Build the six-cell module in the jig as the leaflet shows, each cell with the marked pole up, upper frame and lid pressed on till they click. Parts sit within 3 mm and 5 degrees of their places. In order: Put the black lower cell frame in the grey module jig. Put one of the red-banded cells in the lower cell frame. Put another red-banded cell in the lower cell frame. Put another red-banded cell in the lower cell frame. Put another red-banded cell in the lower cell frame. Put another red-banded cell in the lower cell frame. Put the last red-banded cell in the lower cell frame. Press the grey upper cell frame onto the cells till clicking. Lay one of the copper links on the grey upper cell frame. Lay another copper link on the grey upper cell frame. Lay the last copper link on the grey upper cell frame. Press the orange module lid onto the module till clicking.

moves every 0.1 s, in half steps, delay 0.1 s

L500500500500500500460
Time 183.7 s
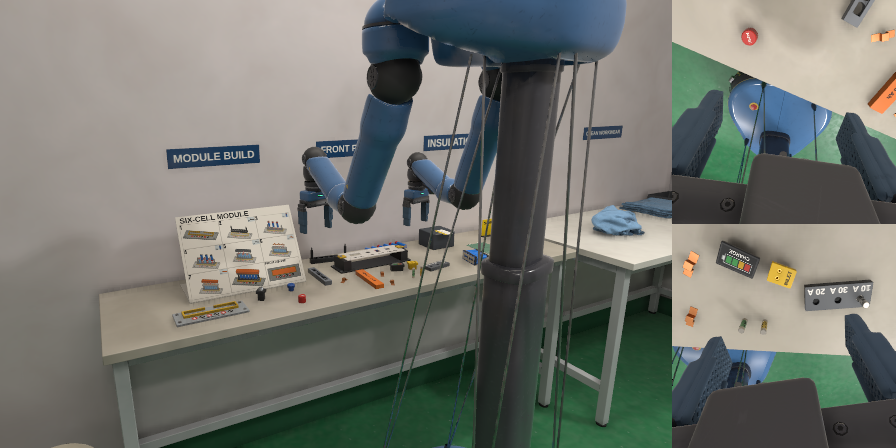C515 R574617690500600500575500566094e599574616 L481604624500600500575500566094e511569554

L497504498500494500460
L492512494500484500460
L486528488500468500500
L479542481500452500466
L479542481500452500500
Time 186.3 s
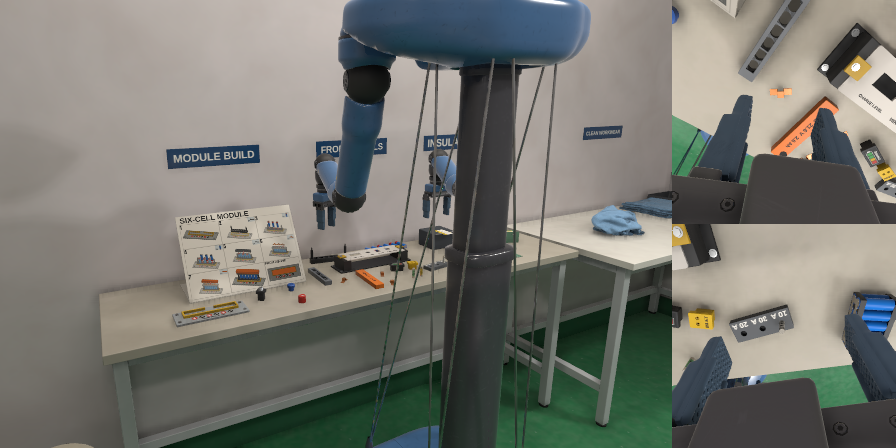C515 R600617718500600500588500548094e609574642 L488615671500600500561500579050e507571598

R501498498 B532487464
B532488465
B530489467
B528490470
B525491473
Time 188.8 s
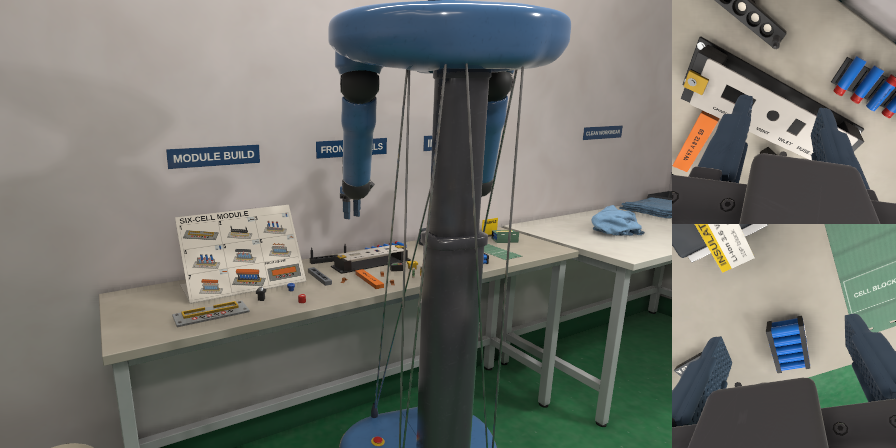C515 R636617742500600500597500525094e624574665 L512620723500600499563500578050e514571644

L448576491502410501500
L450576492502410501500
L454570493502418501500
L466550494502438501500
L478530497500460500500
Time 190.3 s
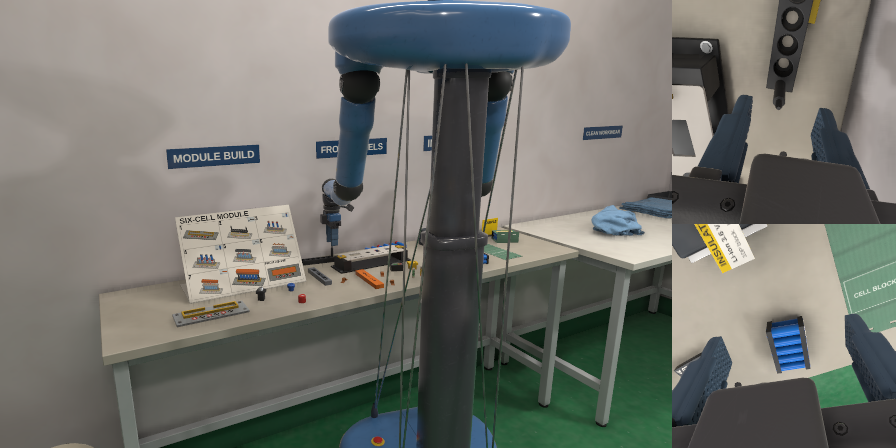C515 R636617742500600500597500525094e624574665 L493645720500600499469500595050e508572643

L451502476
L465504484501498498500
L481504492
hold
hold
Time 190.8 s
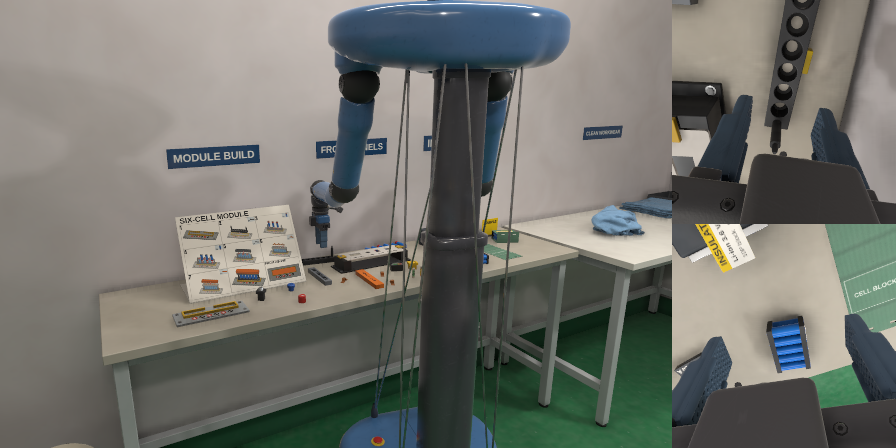C515 R635617742500600500597500525094e624574665 L482646715501600500468500595050e504573640

hold
hold
hold
L500510500
L500524500
L500540500
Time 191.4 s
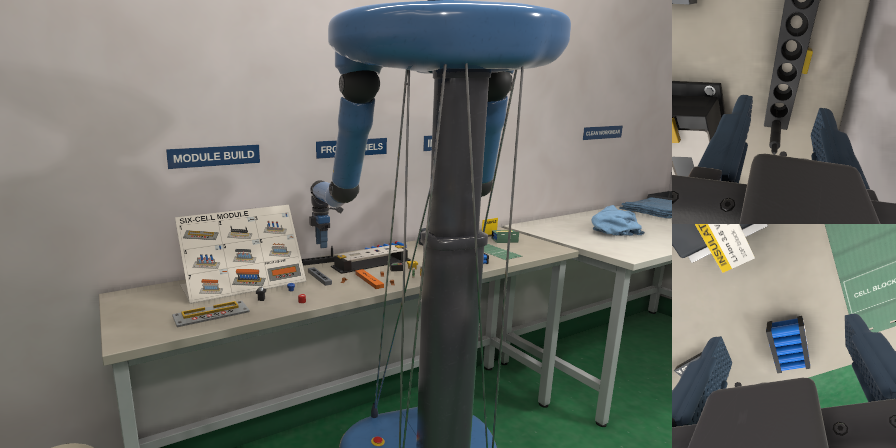C515 R635617742500600500597500525094e624574665 L482647715500600500468500595050e504573640

L500552500
L500550500
L500542500
L500528500502500501500
L501518498502500501473
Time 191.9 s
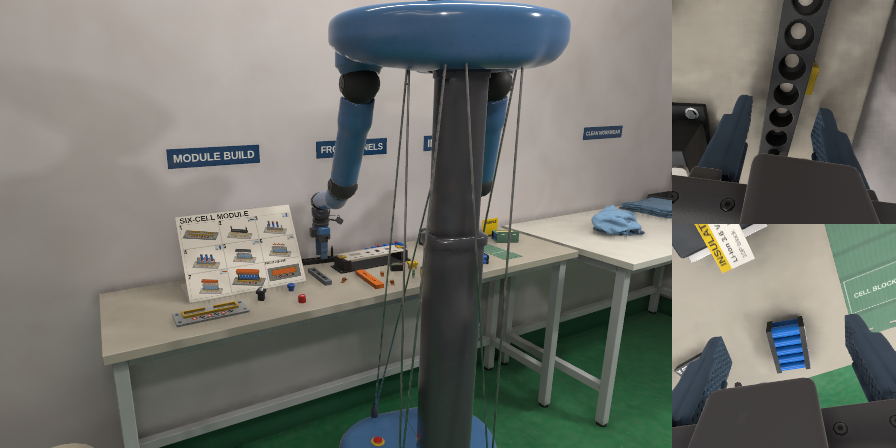C515 R635617742500600500597500525094e624574665 L482658715500600500468500595050e503571644

hold
hold
hold
L500500500
hold
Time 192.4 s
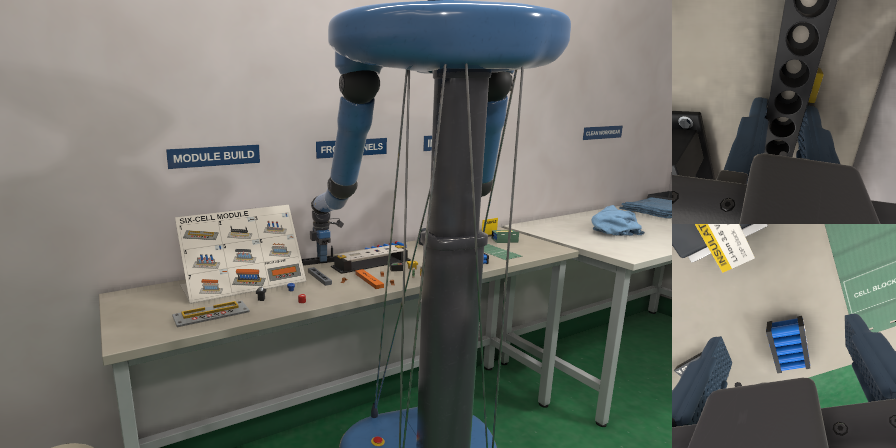C515 R635617742500600500597500525094e624574665 L482661715500600500468500595028e503570645

R498500499
R494506491494498501500 L500494500500500500494
R488510482490496500500 L500486500
R485512480487494501500 L501472498
R485512480487494501500 L503458492502502501500
R492508487 L507442478507504504500
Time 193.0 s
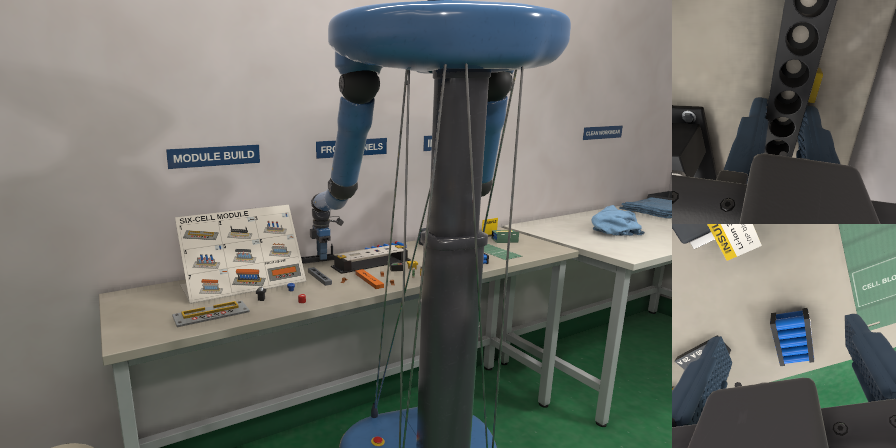C515 R633619739500600494596502528094e624574665 L482658715500600500468500595028e503571643

R496502495497500501500 L514428466512504508500
L520420453515506510500
R501498498 L523414445515508513500
L524408439517508514500
L524404436520508513500
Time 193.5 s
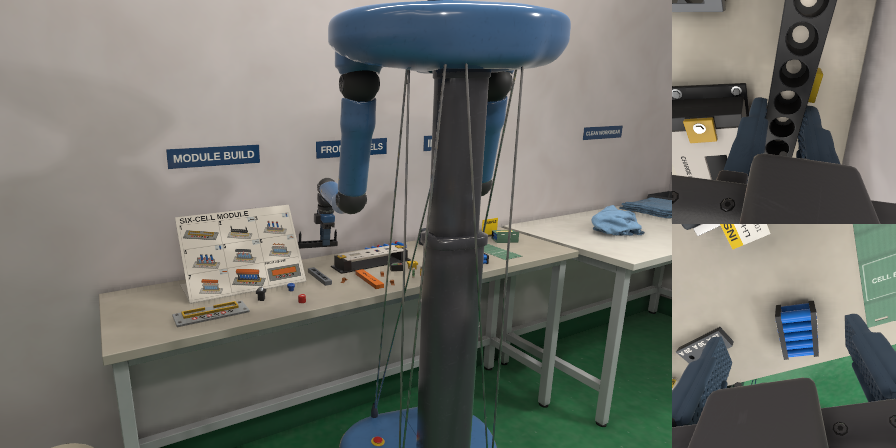C515 R632620737499599490596504529094e623574665 L486638706493599512474486596028e510579621

L518406437521508512500
L509412441519508511500
L491424448519506508500
L473438458519504503500
L470456470514502500500
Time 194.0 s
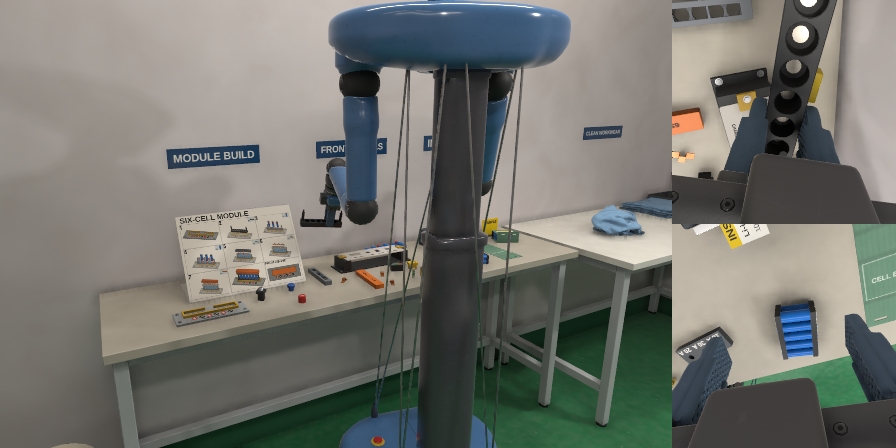C515 R632620737499599490596504529094e623574665 L489614689484594531483466593028e517581596

L476472482510500500500
L487486491
L495494497502500501500
hold
hold
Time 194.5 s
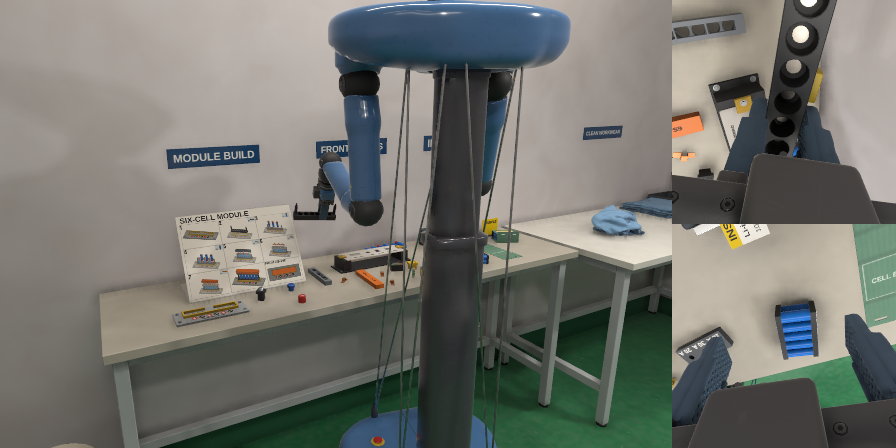C515 R632620737499599490596504529094e623574665 L484607684485591539484459590028e520580591

hold
B500500504
B499502513
L498500499 B499503526
B498505539
B497506551
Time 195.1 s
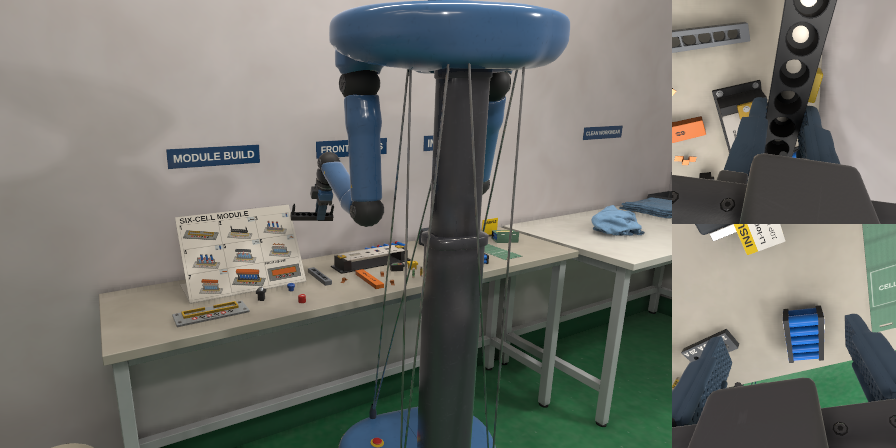C515 R626620739499599490595504532094e620574666 L480607681483591539480458589028e519580588

B497507560
B497508567
B496508572
B495509574
B496508574
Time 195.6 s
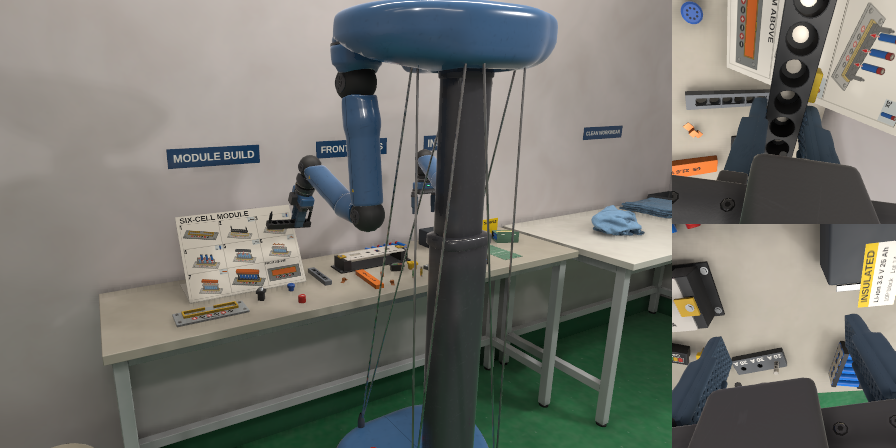C515 R593620745502599490586504551094e599574673 L462607657475591534462458583028e520580573

B496508572
B497508567
B497507559
B498506550
B498504539
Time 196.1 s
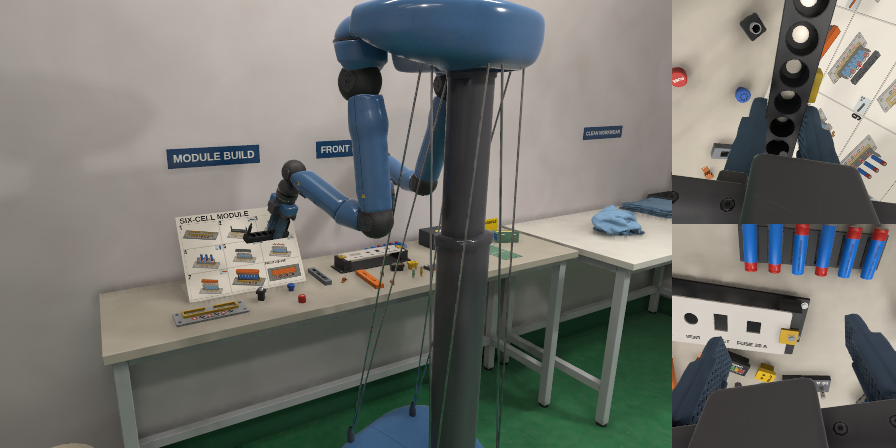C515 R546620740505599491568504574094e575574674 L445607619467591526440458568028e524580557

B499503527
B499501514
hold
hold
hold
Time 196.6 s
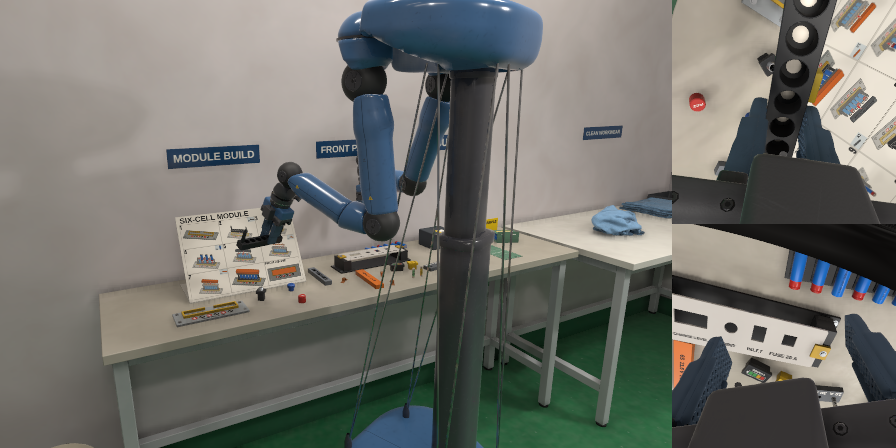C515 R532620737505599491561503579094e567574673 L443607607464591523434458563028e527580552

hold
hold
R501502498500500500460 L498502499
R511516505502506501460 L489510498497502498500
R523534513503512502460 L477524494494506494500
